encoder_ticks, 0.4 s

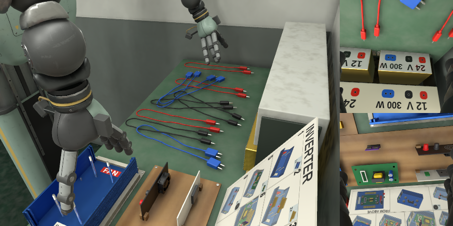R joints 123 50 -124 116 -74 15 62, 474 -280 215, 0 0 -100, 0 100 0, 126, tips 0 -75 145, 23 74 147, 0 74 147, -23 74 147. L joints 38 94 -54 119 -48 -19 23, 490 477 142, 50 3 -86, -5 100 1, 126, tips 0 76 145, 23 -103 128, 0 -74 147, -23 -103 129. Torso joints 781. Base. Camera 759 -522 567, -38 73 -57, 91 42 -7
3444,2621,638,3372,1205,2215,2754,126,0,-75,145,23,74,147,0,74,147,-23,74,147,2485,3120,1439,3407,1507,1837,2307,126,0,76,145,23,-103,128,0,-74,147,-23,-103,129,781,0,0,2048

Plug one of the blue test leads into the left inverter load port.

3444,2620,638,3372,1204,2216,2753,126,0,-75,145,23,74,147,0,74,147,-23,74,147,2546,3215,1383,3406,1468,2000,2247,126,0,76,145,23,-103,129,0,-74,147,-23,-103,129,780,0,0,2048
